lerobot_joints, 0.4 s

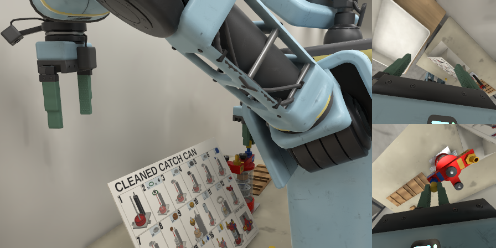R joints 93 68 -79 137 -86 96 -89, 292 -274 219, 0 0 -100, 37 93 0, 17. L joints -20 129 43 98 -55 93 -125, 402 356 411, 0 0 -100, 40 -92 0, 110. Torso joints 517. Base. Camera -50 755 515, 48 -85 -21, -87 -49 -2
{"right_j1.pos": 92.9, "right_j2.pos": 68.1, "right_j3.pos": -78.7, "right_j4.pos": 137.3, "right_j5.pos": -85.9, "right_j6.pos": 95.8, "right_j7.pos": -89.2, "right_grip.pos": 15, "left_j1.pos": -20.2, "left_j2.pos": 129.1, "left_j3.pos": 42.6, "left_j4.pos": 98.0, "left_j5.pos": -55.4, "left_j6.pos": 92.5, "left_j7.pos": -124.6, "left_grip.pos": 100, "t1.pos": 517.1, "forward.pos": 0.0, "left.pos": 0.0, "turn_left.pos": 0.0}

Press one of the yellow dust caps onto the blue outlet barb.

{"right_j1.pos": 89.9, "right_j2.pos": 68.3, "right_j3.pos": -80.3, "right_j4.pos": 137.4, "right_j5.pos": -89.8, "right_j6.pos": 93.7, "right_j7.pos": -89.6, "right_grip.pos": 9, "left_j1.pos": -20.3, "left_j2.pos": 129.2, "left_j3.pos": 42.7, "left_j4.pos": 97.8, "left_j5.pos": -55.3, "left_j6.pos": 92.5, "left_j7.pos": -124.6, "left_grip.pos": 100, "t1.pos": 517.0, "forward.pos": -0.1, "left.pos": -0.1, "turn_left.pos": 0.0}
